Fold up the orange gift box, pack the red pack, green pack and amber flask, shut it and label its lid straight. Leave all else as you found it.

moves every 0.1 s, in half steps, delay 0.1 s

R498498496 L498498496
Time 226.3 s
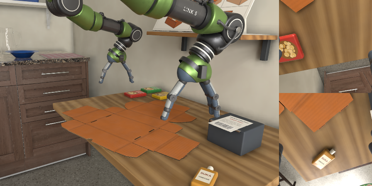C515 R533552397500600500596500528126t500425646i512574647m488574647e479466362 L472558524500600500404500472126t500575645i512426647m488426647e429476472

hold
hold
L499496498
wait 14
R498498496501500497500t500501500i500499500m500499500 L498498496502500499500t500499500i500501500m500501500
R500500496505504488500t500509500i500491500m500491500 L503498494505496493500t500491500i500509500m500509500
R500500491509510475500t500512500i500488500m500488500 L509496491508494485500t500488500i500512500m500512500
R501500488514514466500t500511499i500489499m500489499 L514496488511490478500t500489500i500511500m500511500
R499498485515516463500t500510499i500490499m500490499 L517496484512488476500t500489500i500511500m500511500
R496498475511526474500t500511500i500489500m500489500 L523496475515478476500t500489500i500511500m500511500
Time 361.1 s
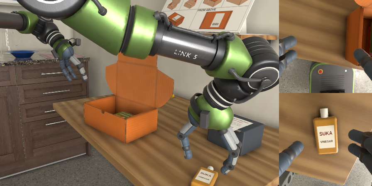C515 R537568367507599512585500448067t500457646i512542647m488542647e468484337 L439545472538591520568487428085t500552645i512450647m488449647e370483397

R503564501t500503500i500497500m500497500
R500556500t500503500i500497500m500497500
R500536500t500509498i500493499m500493499
Rt500503500i500498500m500498500
Rt500499500
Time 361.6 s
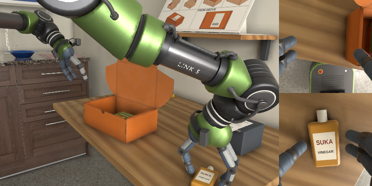C515 R538578367507599512585500447054t500465645i512536646m488536646e473483338 L439545472537591520568487428085t500552645i512450647m488449647e370483397

hold
hold
R500498500
Rt500504500i500496500m500496500
Rt500505500i500495500m500495500
Rt500505500i500495500m500495500
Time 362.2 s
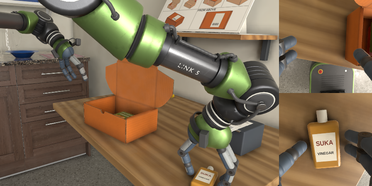C515 R538578367507599512585500447054t500464645i512535647m488535647e473483338 L439545472537591520568487428085t500552645i512450647m488449647e370483397

Rt500505500i500495500m500495500
Rt500505500i500495500m500495500
Rt500505500i500495500m500495500
Rt500505500i500494500m500495500
Rt500502499i500498499m500498499
Rt500507498i500494498m500494498
Rt500513496i500491497m500491497
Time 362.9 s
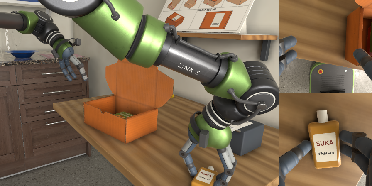C515 R538578367507599512585500447041t500470645i512528647m488528647e473483338 L439545472538591520568487428085t500552645i512450647m488449647e370483397

R497494499i500490498m500490498
R495470496t500513497i500490498
R493446490
R493446490
hold
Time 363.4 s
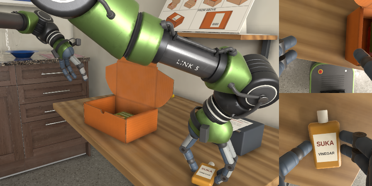C515 R538574366507599512585500447039t500472645i512528647m488528647e471483338 L439545472537591520568487428085t500552645i512450647m488449647e370483397

R496482497
hold
hold
hold
R478484536500502500500
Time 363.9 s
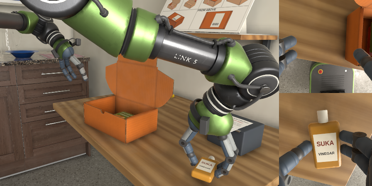C515 R537570366507599512585500447039t500472645i512528647m488528647e469484337 L439545472537591520568487428085t500552645i512450647m488449647e370483397

R457468572500504500500
R440454606500506500500
R433448618500508500500
R431446622500508500500
R429446623503510501500
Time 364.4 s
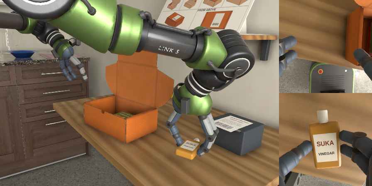C515 R529564381508599511583499444039t500472645i512528647m488528647e462484337 L439545472537591520568487428085t500552645i512450647m488449647e370483397

R431446622503508501500
R428450621503510501500
R424454619503508501500
R419460617503508501500
R412466612503508501500
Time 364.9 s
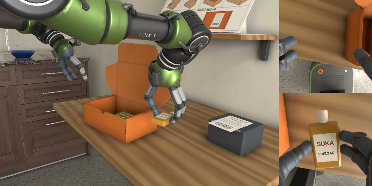C515 R515555405509599510579499439039t500472645i512528647m488528647e458484336 L439545472537591520568487428085t500552645i512450647m488449647e370483397

R405474608503510501500
R396484604503510501500
R391490602503510501500
R389494599502508499500
R392500595500508500500
